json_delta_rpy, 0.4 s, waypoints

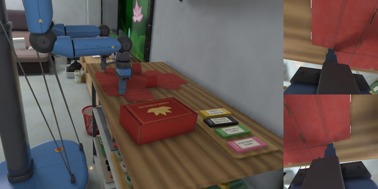R 399 -202 30, 0 0 -100, 3 -100 0, 0. L 389 202 29, 0 0 -100, 2 -100 0, 0. Base. Camera 129 -1119 431, 35 85 -39, 94 -35 7

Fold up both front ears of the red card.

{"right": {"position": {"x": -21.9, "y": -7.0, "z": -9.2}, "rotation": {"roll": -0.1, "pitch": 0.1, "yaw": 0.0}, "grip": 0.02}, "left": {"position": {"x": -22.6, "y": 5.6, "z": -8.6}, "rotation": {"roll": 0.1, "pitch": 0.1, "yaw": 0.0}}, "base": {"forward": -0.2, "left": 0.0, "turn_left": 0.0}}
